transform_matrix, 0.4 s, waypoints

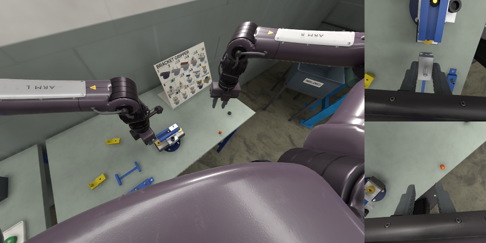R 433 -301 231, 0 0 -100, -34 -94 0, 33. L 385 53 172, 0 0 -100, -93 -36 0, 23. Base. Camera 122 -24 678, 52 -16 -84, -30 -96 0
right matrix: 0.942 -0.337 -0.005 0.433 -0.337 -0.942 0.004 -0.301 -0.006 -0.002 -1.000 0.231; gripper: 0.033
left matrix: 0.362 -0.932 0.000 0.385 -0.932 -0.362 0.003 0.053 -0.002 -0.001 -1.000 0.172; gripper: 0.023
base: 0.000 0.000 0.000

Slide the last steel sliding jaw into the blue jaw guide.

right matrix: 0.942 -0.337 -0.005 0.434 -0.337 -0.942 0.003 -0.300 -0.006 -0.001 -1.000 0.231
left matrix: 0.338 -0.941 -0.004 0.385 -0.941 -0.338 -0.005 0.049 0.003 0.005 -1.000 0.159; gripper: 0.000
